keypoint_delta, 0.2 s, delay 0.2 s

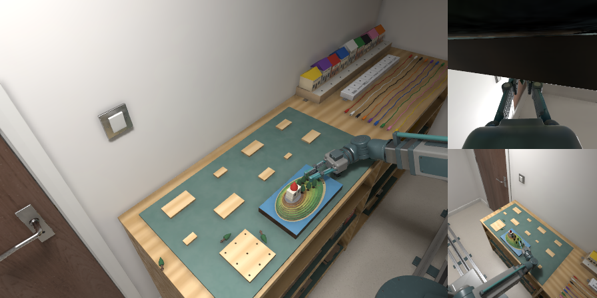R 252 792 700, -89 14 -43, 43 1 -90, 15. Base. Camera 1696, -5 68 74, 100 7 0

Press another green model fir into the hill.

R500501501494500513508500486 B500500500
